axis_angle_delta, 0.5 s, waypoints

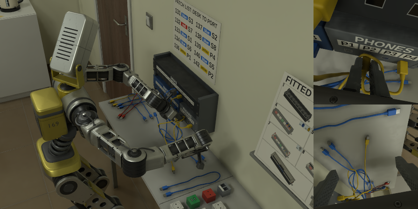R 412 -389 186, 2 53 -85, -100 3 0, 100. L 528 -136 181, 70 -1 -71, -3 -100 -1, 14. Base. Camera -209 -1341 1245, 37 73 -57, 89 -45 0

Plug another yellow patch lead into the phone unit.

right position: 0.1 0.0 -0.1; rotation: 0.28 0.96 0.01 0.1
left position: 1.4 0.0 0.0; rotation: -0.36 -0.93 -0.10 0.8; gripper: 0.0
base: 0.0 0.0 0.0
